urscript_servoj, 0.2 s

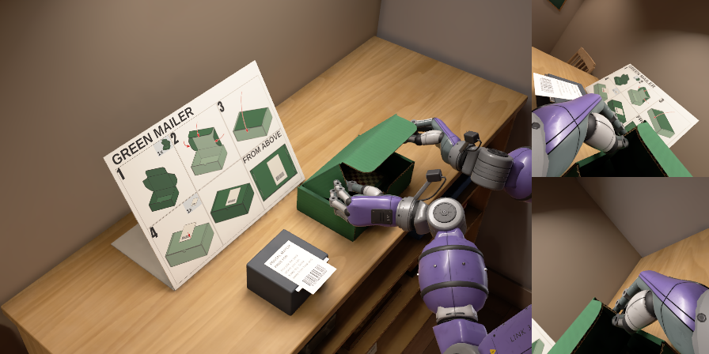R joints 37 27 -36 120 -41 -69 147, 560 -158 130, 91 34 -23, 35 -94 0, 0, tips 15 39 125, 22 54 126, 4 54 125, -12 52 122. L joints 49 22 -51 113 -40 -71 149, 576 59 131, 85 -47 -24, -49 -87 0, 0, tips 15 -41 125, 20 -55 126, 4 -55 126, -12 -53 122. Torso joints 411. Base. Camera 150 934 1035, 42 -60 -68, -82 -58 0
servoj([0.6417, 0.4760, -0.6299, 2.0898, -0.7230, -1.1972, 2.5660]) # right
rq_move(255) # right
set_thumb([0.015, 0.039, 0.125]) # right
set_index([0.022, 0.054, 0.126]) # right
set_middle([0.004, 0.054, 0.125]) # right
set_ring([-0.012, 0.052, 0.122]) # right
servoj([0.8519, 0.3915, -0.8835, 1.9710, -0.6996, -1.2427, 2.6025]) # left
rq_move(255) # left
set_thumb([0.015, -0.041, 0.125]) # left
set_index([0.020, -0.055, 0.126]) # left
set_middle([0.004, -0.055, 0.126]) # left
set_ring([-0.012, -0.053, 0.122]) # left
set_torso([0.411])
set_base([0.000, 0.000, 0.0000])

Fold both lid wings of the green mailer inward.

servoj([0.5871, 0.4830, -0.6527, 2.0369, -0.8371, -1.1151, 2.7091]) # right
set_thumb([0.018, 0.060, 0.116]) # right
set_index([0.020, 0.038, 0.120]) # right
set_middle([0.004, 0.050, 0.123]) # right
set_ring([-0.012, 0.047, 0.120]) # right
servoj([0.7927, 0.4007, -0.9031, 1.9198, -0.8165, -1.1561, 2.7435]) # left
set_thumb([0.018, -0.063, 0.116]) # left
set_index([0.020, -0.038, 0.119]) # left
set_middle([0.005, -0.049, 0.122]) # left
set_ring([-0.012, -0.050, 0.120]) # left
